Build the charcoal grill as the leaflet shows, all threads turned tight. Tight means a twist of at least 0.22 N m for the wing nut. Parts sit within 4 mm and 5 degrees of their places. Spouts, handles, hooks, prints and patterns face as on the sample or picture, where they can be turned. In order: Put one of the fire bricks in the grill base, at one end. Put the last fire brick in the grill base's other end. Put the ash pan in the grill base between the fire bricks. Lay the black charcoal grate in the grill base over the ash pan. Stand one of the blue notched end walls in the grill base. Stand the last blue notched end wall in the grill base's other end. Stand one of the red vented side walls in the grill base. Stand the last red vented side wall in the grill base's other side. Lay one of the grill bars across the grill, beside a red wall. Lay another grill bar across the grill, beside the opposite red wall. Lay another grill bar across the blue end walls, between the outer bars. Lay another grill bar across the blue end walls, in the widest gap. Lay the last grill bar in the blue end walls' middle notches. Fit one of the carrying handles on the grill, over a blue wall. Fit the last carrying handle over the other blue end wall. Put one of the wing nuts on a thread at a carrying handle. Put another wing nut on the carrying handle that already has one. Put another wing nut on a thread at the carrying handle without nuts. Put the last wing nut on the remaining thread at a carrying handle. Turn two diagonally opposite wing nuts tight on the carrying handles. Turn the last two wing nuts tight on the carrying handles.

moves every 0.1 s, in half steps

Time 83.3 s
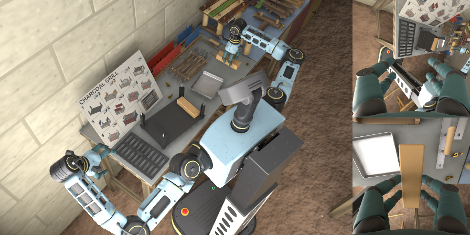C556 R580805546500600501562499579033t519476630i519525631m481525631r481476631e639755499 L440766376537577553537436567066t519541631i519459631m481459631r481541631e472766311

R440480359499504502500
R438482358498506501500
R436484358
R433484359498506501500e484494512
R428484362e470496518
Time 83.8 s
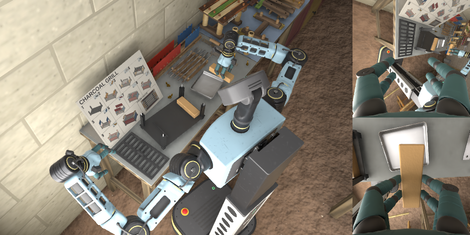C556 R568802520500600501564499576033t519476630i519525631m481525631r481476631e641755498 L440766376537577553537436567066t519541631i519459631m481459631r481541631e472766311

R425484367498506499500e452496527
R418484369e435498535
R412484374498504499500e415496539
R407484378498504501500e396496540
R401484383499504502500e381492534
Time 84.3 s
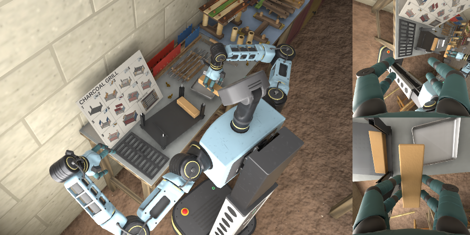C556 R551799496501600501567499574033t519476630i519525631m481525631r481476631e629754504 L440766376537577553537436567066t519541631i519459631m481459631r481541631e472766311

R396484388499506502500e366492529
R390484392e356492522
R384482399498506501500e349488509 Le501494498
R380482404
R377484409499504502500
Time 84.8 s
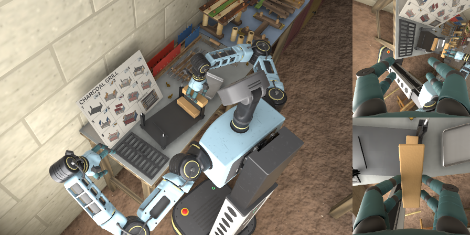C556 R530796477501600500569499572033t519476630i519525631m481525631r481476631e602752507 L440766376537577553537436567066t519541631i519459631m481459631r481541631e473766311

R376484411499504502500
R374484412499504502500
R374484412499504502500
R373486414499504502500
R373490414499506502500
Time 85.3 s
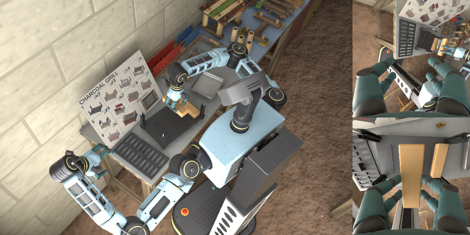C556 R505794461501600500571499570033t519476630i519525631m481525631r481476631e573749499 L440766376537577553537436567066t519541631i519459631m481459631r481541631e473766311

R382510419
R394542427
R418580444
R448614464501502504500
R474626482
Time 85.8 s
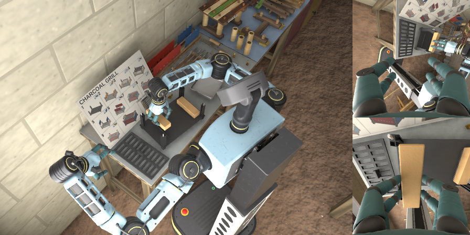C556 R488806449501600500573499569033t519476630i519525631m481525631r481476631e556752486 L440767376537577553537436567066t519541631i519459631m481459631r481541631e473766311

R492624491
R499602496
R503576497
R503548497
hold
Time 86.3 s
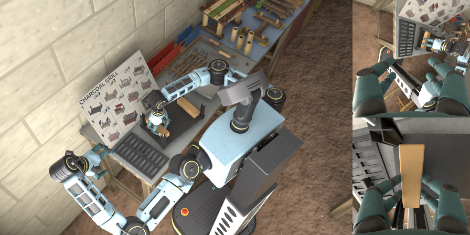C556 R487823448500600500573500569033t519476630i519525631m481525631r481476631e555761484 L440766376537577553537436567066t519541631i519459631m481459631r481541631e473766311

R502508499500500500500
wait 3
Rt500526489r500542477
hold
R504496501
R506496502
hold
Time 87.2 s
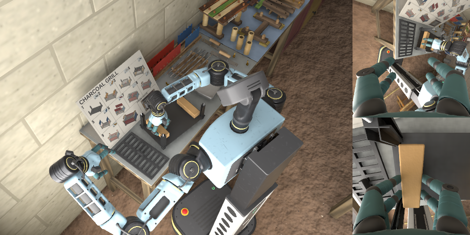C556 R487823448500600500573500569033t519476630i519525631m481525631r481476631e555762484 L440766376537577553537436567066t519541631i519459631m481459631r481541631e473766311

hold
hold
hold
R499502496
R495508494
R495516494
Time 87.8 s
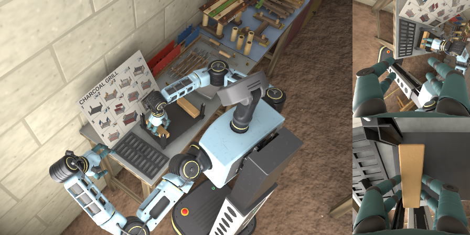C556 R487824448500600500573500569033t519476630i519525631m481525631r481476631e555762484 L440766376537577553537436567066t519541631i519459631m481459631r481541631e473766311

R497520495
R501520496
R502518499
hold
hold
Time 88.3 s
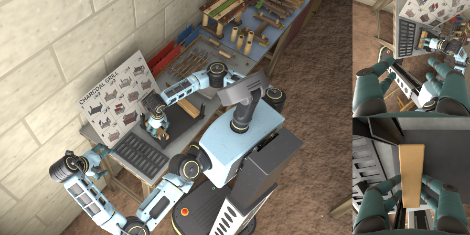C556 R486828448500600500573500569033t519476630i519525631m481525631r481476631e554764483 L440766376537577553537436567066t519541631i519459631m481459631r481541631e473766311

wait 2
R502500499t500520493i500466485m500465484r500533485
Rt500507499i500488497m500487497r500512497
Rt500499500i500501500m500501500r500499500
Rt500497500i500503500m500503500r500497500
Rt500496500i500505500m500505500r500496500
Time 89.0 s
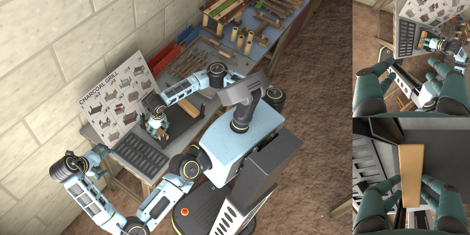C556 R486828448500600500573500569039t519473631i519528631m481528631r481472631e554764482 L440766376537577553537436567066t519541631i519459631m481459631r481541631e473766311

Rt500495500i500505500m500506500r500494500
hold
Rm500502500r500497500
R502496501i500501500r500499500
R502486501
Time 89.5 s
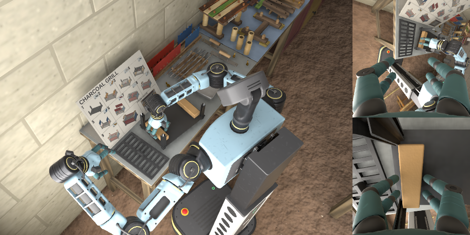C556 R486828448500600500573500569047t519469631i519532631m481532631r481468631e554764482 L440766376537577553537436567066t519541631i519459631m481459631r481541631e473766311

R505472504t500505500i500494500m500494500r500506500
R520450516500508500500t500511500i500488500m500488500r500512500
R538436534500518500500t500511500i500488500m500488500r500512500
R563438561500530500500t500498500i500489500m500489500r500500499
R586450584500540500500t500506498i500490497m500489497r500511497
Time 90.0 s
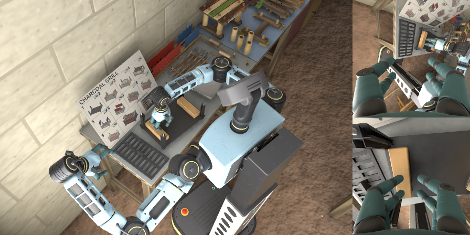C556 R492819453500600500579500561027t519476631i519519631m481519631r481476631e558760488 L440766376537576553537436567066t519541631i519459631m481459631r481541631e473766311

R600464599500548500500t500508498i500490496m500489496r500512496
R608472607501552498500t500504500i500499500m500499500r500504500 L504498501
R610476608501554498500t500501502i500502502r500501502
R612478608501556498500t500499501i500502501m500501501r500499501
R612480608501556498500t500513495i500482492m500481492r500519492
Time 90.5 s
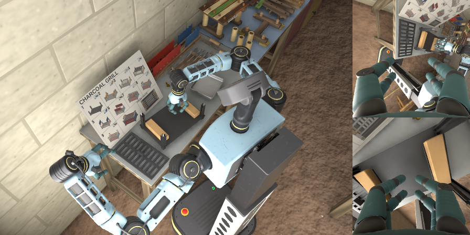C556 R511814474499600500595500531016t519482631i519515630m481514630r481484630e580757502 L440766376537576553537436567066t519541631i519459631m481459631r481541631e473766311

R611482610499556498500t500502500i500500501m500501501r500500501
R611482610499556498500t500506498i500491497m500492497r500509497
R611480610501554498500t500495503i500509504m500510504r500492504
R611480610501554498500
R609480612501554498500i500508503
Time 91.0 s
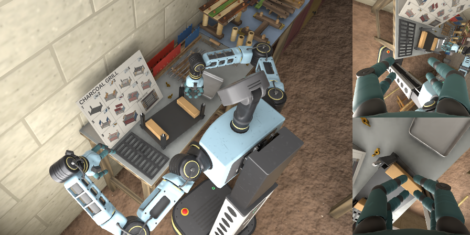C556 R531810495500600500600500495012t519485631i519513630m481514631r481486631e605756507 L440766376537576553537436567066t519541631i519459631m481459631r481541631e473766311

R599482617500556500500m500504501r500496501
R583482627500554500500
R558482636500552500500
R532484645501546498500e506488500
R501490642501540498500 Le497504503
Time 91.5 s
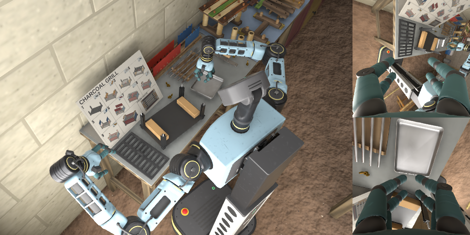C556 R543807520500600499593500462015t519484631i519516631m481516631r481484631e619755506 L440766376537577553537436567066t519541631i519459631m481459631r481541631e473766311

R478502635501532498500
R467538609502524501500
R469574583502516501500
R481600549504510501500
R490604526
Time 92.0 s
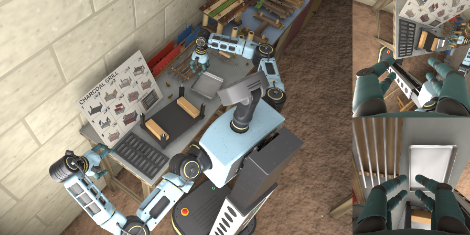C556 R538817539500600499586499450015t519484631i519516631m481516631r481484631e609757507 L440766376537577553537436567066t519541631i519459631m481459631r481541631e472766311

R497588510
R499564502
R500538500502500501500
hold
hold
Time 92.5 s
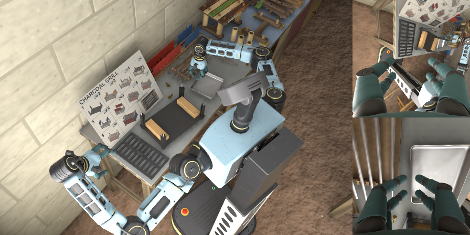C556 R538827539500600500586500449015t519484631i519516631m481516631r481484631e607762507 L440766376537577553537436567066t519541631i519459631m481459631r481541631e472767311

hold
hold
hold
R502510499
R501520498
R501534498
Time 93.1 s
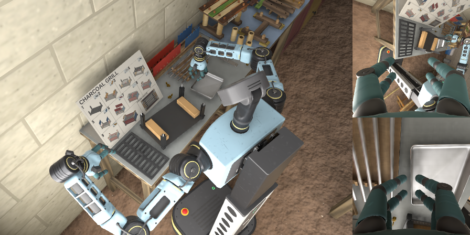C556 R538829539500600500586500449015t519484631i519516631m481516631r481484631e607762507 L440766376537577553537436567066t519541631i519459631m481459631r481541631e472766311

R501542498
R502540499e490510499
R502534499
R502522499
hold
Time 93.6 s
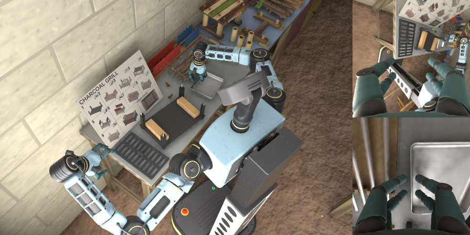C556 R538836539500600500586500449015t519484631i519516631m481516631r481484631e605764507 L440766376537577553537436567066t519541631i519459631m481459631r481541631e472766311

hold
hold
hold
Rt500505500i500495500m500495500r500506500
hold
Rt500505500i500495500m500495500
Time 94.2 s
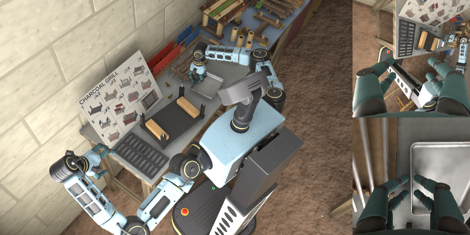C556 R538836539500600500586500449008t519488631i519512631m481512631r481488631e605765507 L440766376537577553537436567066t519541631i519459631m481459631r481541631e472766311

Rt500505500i500495500m500495500r500506500
Rt500505500i500495500m500495500r500506500
Rt500505500i500495500m500495500r500506500
R502498501i500499500m500499500r500501500
R502486501t500511494i500482491m500482491r500518490
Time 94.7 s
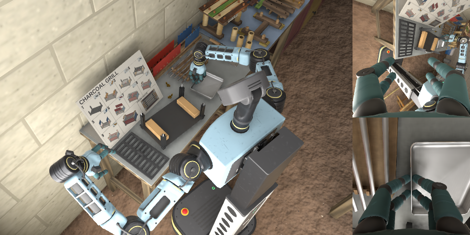C556 R538836539500600500586500449000t519493632i519509632m481509632r481492632e605765507 L440766376537577553537436567066t519541631i519459631m481459631r481541631e472766311

R502470499t500522486i500467477m500467477r500533476
R502444499t500528479i500458464m500459464r500541464
R502418499
R502388499t500526481r500539466
R499366496t500525483i500459464
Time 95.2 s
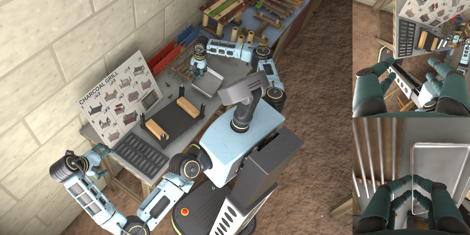C556 R538823539500600500586501449000t519496629i519507631m481507631r481495630e607761507 L440766376537577553537436567066t519541631i519459631m481459631r481541631e472766311

R489356482498502499500r500538467
R475358465497504497500
R452386436495508494500
R431418409493512494500
R416450389492516491500
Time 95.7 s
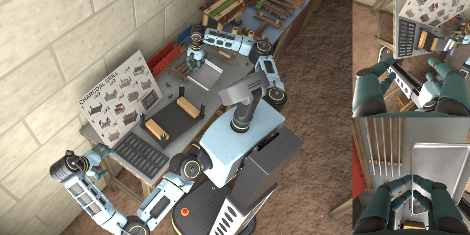C556 R530801529501600498584498445000t519496629i519507631m481507631r481495630e603752507 L440766376537577553537436567066t519541631i519459631m481459631r481541631e472766311

R408468381490518491500e409482490
R405476378490518491500e403482484
R405480376490518491500
R405480376490518491500
R405480376490518491500
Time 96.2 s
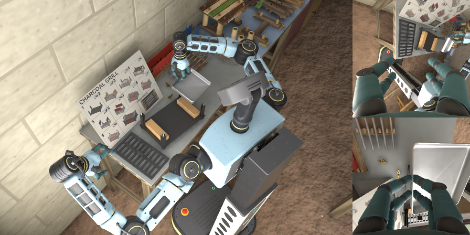C556 R512796506507599492576489436000t519496629i519507631m481507631r481495630e586749504 L440766376537577553537436567066t519541631i519459631m481459631r481541631e472767311

R405480376492518491500
R407486378493518489500
R416516389494516492500t500524484i500459463m500459464
R430550406494512492500
R453594434
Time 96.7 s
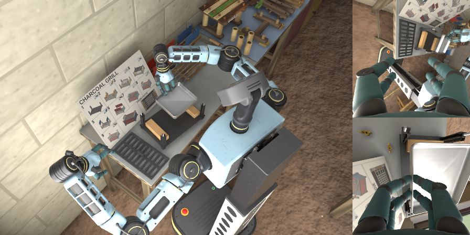C556 R495799484513598487568482429000t519495629i519507631m481507631r481495630e566749494 L440766376537577553537436567066t519541631i519459631m481459631r481541631e472767311

R474622461497506497500
R491630483
R500624494
R502596499499500502500
R504568499
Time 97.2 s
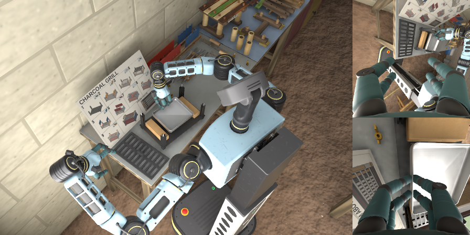C556 R492821481513598486566481428000t519495629i519507631m481507631r481495630e562760491 L440766376537577553537436567066t519541631i519459631m481459631r481541631e472767311

R504538499
hold
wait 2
Ri500458462m500459463r500538468
hold
R502498501
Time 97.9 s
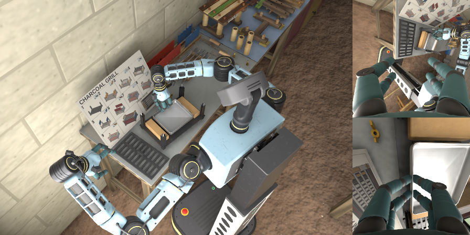C556 R492825481513598486567481428000t519495629i519507631m481507631r481495630e562762491 L440766376537577553537436567066t519541631i519459631m481459631r481541631e472767311

R502502501497500497500
R502506501495500496500
R500512500495500496500
R502516501
R502520501
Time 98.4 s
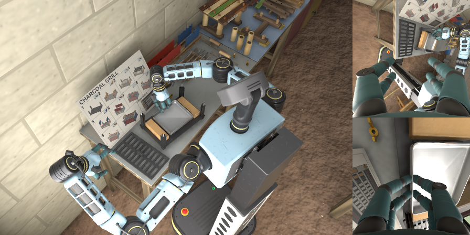C556 R492827481515598484566478428000t519495629i519507631m481507631r481495630e561763490 L440766376537577553537436567066t519541631i519459631m481459631r481541631e472767311

R502520501498500499500t500523485i500458461m500459462
R502520499
R502516499
hold
hold
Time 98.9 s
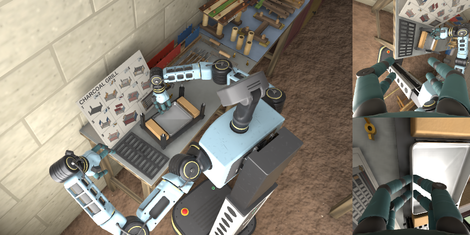C556 R492830481515598483566478429000t519495629i519507631m481507631r481495630e560765489 L440766376537577553537436567066t519541631i519459631m481459631r481541631e472767311

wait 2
R504500501t500518490i500465474m500466474r500530479
Rt500506497i500486493m500487493r500511494
Rt500499500i500501500m500501500r500499500
Rt500497500i500503500m500503500r500497500
Rt500495500i500505500m500504500r500495500
Rt500492500i500506499m500506499r500492500
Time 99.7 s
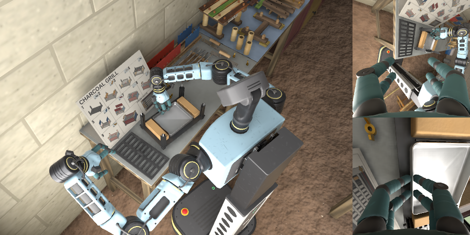C556 R492831481515597483566478429003t519492630i519511631m481511631r481492630e560765489 L440766376537577553537436567066t519541631i519459631m481459631r481541631e472767311

Rt500494501
Ri500503500m500503500
R502496499i500501500
R502486499
R506472500
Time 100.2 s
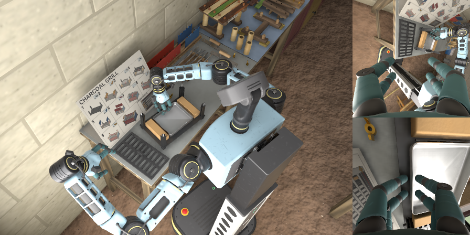C556 R492830481515597483566478429013t519485631i519515631m481515631r481485630e560765489 L440766376537577553537436567066t519541631i519459631m481459631r481541631e472767311

R518448503501506502500
R535426508501514504500
R566416517500526506500
R594418526500540508500
R617424533498550512500
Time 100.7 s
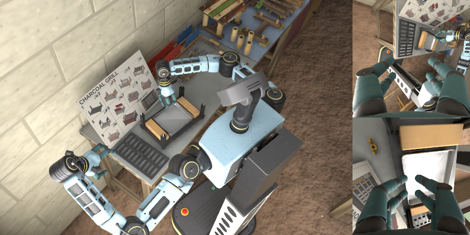C556 R499818483510598483559480422013t519485631i519515631m481515631r481485630e571760497 L440766376537576553537436567066t519541631i519459631m481459631r481541631e472767311

R631430535498556514500
R635434536496558513500
R638436535493558510500
R638436535490558512500
R638438535488558511500
